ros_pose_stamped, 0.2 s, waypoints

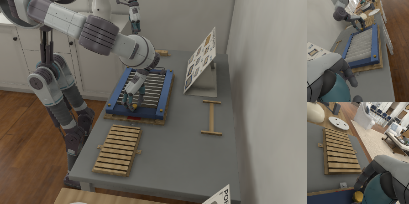R 488 -212 876, -1 -1 -100, -62 -79 1, 30, tips 21 33 153, 30 83 155, 6 83 154. L 345 433 992, 1 0 -100, -46 89 0, 11, tips 24 -36 133, 26 -81 135, 9 -54 92. Base. Camera 767 -1325 1736, -13 80 -59, 99 17 0
right_pose: {position: {x: 0.4877, y: -0.2121, z: 0.8760}, orientation: {x: 0.945, y: -0.326, z: -0.002, w: 0.004}}
right_gripper: {position: 0.0301}
right_thumb: {thumb_x: 0.0211, thumb_y: 0.0325, thumb_z: 0.1532}
right_index: {index_x: 0.0298, index_y: 0.0829, index_z: 0.1547}
right_middle: {middle_x: 0.0059, middle_y: 0.0831, middle_z: 0.1542}
left_pose: {position: {x: 0.3448, y: 0.4325, z: 0.9915}, orientation: {x: -0.239, y: 0.971, z: 0.000, w: 0.006}}
left_gripper: {position: 0.0109}
left_thumb: {thumb_x: 0.0240, thumb_y: -0.0360, thumb_z: 0.1333}
left_index: {index_x: 0.0259, index_y: -0.0805, index_z: 0.1350}
left_middle: {middle_x: 0.0089, middle_y: -0.0539, middle_z: 0.0923}
base: {forward: 0.0000, left: 0.0000, turn_left: 0.000}

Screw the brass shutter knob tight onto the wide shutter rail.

right_pose: {position: {x: 0.4883, y: -0.2124, z: 0.8760}, orientation: {x: 0.945, y: -0.328, z: 0.000, w: 0.005}}
right_gripper: {position: 0.0274}
right_thumb: {thumb_x: 0.0211, thumb_y: 0.0355, thumb_z: 0.1532}
right_index: {index_x: 0.0298, index_y: 0.0799, index_z: 0.1547}
right_middle: {middle_x: 0.0059, middle_y: 0.0811, middle_z: 0.1542}
left_pose: {position: {x: 0.3448, y: 0.4324, z: 0.9917}, orientation: {x: -0.239, y: 0.971, z: 0.000, w: 0.006}}
left_gripper: {position: 0.0110}
left_thumb: {thumb_x: 0.0239, thumb_y: -0.0359, thumb_z: 0.1339}
left_index: {index_x: 0.0259, index_y: -0.0812, index_z: 0.1354}
left_middle: {middle_x: 0.0089, middle_y: -0.0539, middle_z: 0.0924}
base: {forward: -0.0001, left: 0.0000, turn_left: 0.000}
